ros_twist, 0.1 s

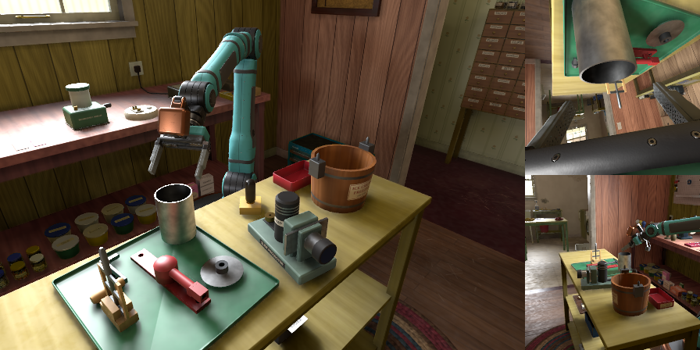R 224 -534 179, 24 -76 -61, 95 30 0, 110. Camera 758 -1060 556, -43 77 -47, 87 49 1

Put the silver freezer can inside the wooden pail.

twist: {linear: {x: 0.011, y: -0.035, z: -0.093}, angular: {x: -0.05, y: -0.02, z: -0.04}}
gripper: {position: 0.110}
